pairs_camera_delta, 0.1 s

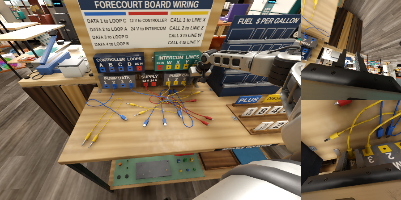R 274 -118 711, -4 43 90, -100 6 -7, 24. L -463 60 275, -25 16 95, -92 27 -29, 27. Base. Head -23 43. Camera 471, 0 -73 -68

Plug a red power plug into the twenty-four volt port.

R: position x=+1 y=-1 z=-12 | L: position x=+0 y=+0 z=+0 | base forward=+0 left=+0 turn_left=+0.0
